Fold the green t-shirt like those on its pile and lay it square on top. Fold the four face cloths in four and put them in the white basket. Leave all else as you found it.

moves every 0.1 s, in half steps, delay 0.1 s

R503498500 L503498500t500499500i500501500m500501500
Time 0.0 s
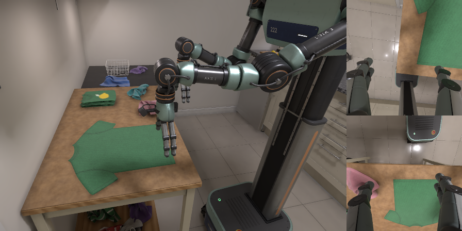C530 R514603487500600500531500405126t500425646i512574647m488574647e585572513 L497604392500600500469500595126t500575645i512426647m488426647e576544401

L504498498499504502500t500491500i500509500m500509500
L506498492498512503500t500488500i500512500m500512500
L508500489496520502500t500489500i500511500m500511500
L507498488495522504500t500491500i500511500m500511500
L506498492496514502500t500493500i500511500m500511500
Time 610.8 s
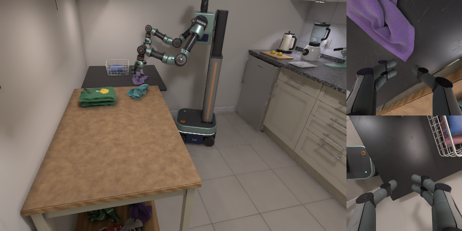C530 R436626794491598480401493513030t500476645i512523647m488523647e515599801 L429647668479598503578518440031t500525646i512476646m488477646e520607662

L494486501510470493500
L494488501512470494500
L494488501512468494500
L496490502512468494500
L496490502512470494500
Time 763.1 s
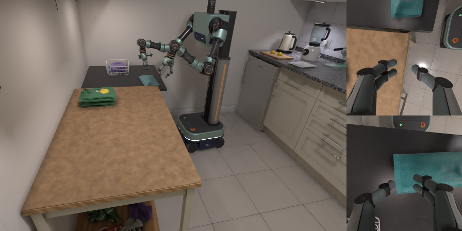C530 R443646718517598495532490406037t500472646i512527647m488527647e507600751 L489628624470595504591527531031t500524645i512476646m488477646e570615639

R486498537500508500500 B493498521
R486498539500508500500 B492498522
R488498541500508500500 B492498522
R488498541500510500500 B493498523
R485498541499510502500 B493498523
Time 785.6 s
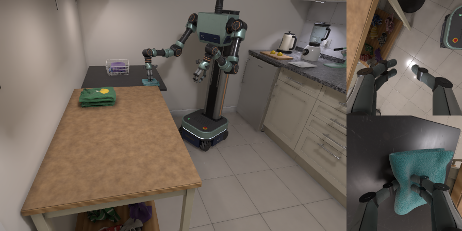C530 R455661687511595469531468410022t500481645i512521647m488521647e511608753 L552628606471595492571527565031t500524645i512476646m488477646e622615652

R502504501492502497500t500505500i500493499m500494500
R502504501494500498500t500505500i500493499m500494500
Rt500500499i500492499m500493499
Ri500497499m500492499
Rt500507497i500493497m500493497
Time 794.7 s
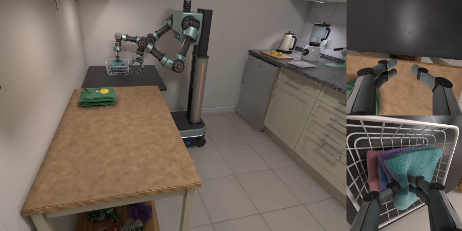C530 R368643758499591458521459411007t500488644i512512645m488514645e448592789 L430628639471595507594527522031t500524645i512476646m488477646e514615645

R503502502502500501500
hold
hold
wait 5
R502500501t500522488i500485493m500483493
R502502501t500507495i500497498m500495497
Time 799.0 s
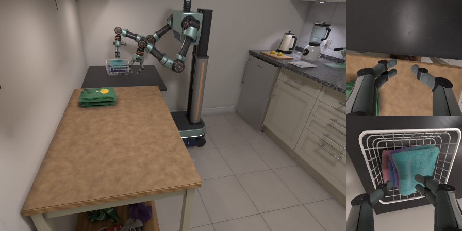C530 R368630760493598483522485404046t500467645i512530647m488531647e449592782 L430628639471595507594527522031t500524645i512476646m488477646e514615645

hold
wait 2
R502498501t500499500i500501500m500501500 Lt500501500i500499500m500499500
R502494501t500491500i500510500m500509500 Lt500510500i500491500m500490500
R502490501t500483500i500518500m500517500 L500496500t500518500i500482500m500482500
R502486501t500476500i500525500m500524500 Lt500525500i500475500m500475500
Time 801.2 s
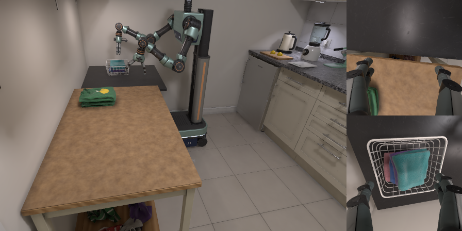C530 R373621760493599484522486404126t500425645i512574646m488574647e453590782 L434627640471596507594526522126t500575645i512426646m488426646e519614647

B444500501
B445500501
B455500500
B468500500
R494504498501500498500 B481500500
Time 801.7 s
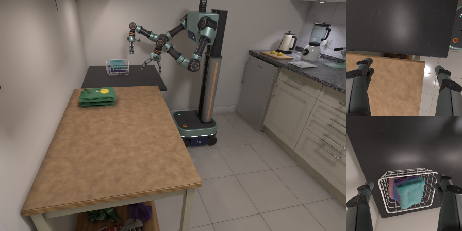C530 R403619767492598484522486404126t500425645i512574646m488574647e481590789 L464625647470595507593528522126t500575645i512426646m488426646e546614653

R496502499
hold
hold
hold
hold
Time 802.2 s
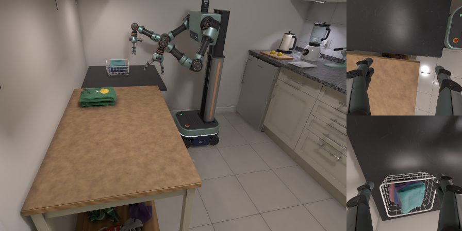C530 R406621768493599484522486403126t500425645i512574646m488574647e485589790 L467627647471595507594527523126t500575645i512426646m488426646e550614655

hold
hold
hold
hold
hold
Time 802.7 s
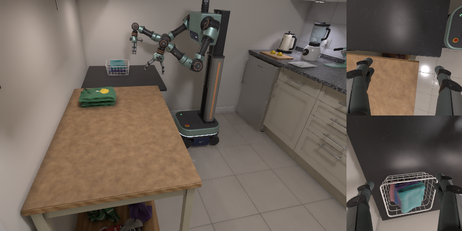C530 R407620768493599484522486403126t500425645i512574646m488574647e485590790 L468626647471595507594527523126t500575645i512426646m488426646e551614654

hold
hold
hold
hold
hold
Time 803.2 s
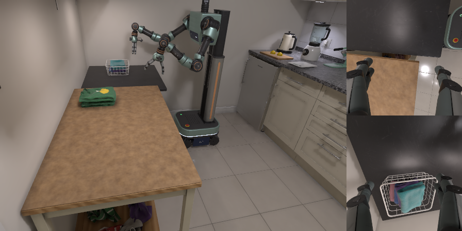C530 R407620768493599484522486403126t500425645i512574646m488574647e485590790 L468626648471595507594527523126t500575645i512426646m488426646e551614654

hold
hold
hold
hold
hold
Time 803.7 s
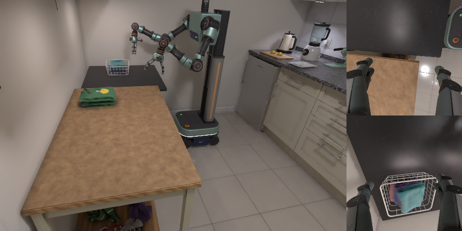C530 R407620768493599484522486403126t500425645i512574646m488574647e485590790 L468626648471595507594527523126t500575645i512426646m488426646e551614654

done
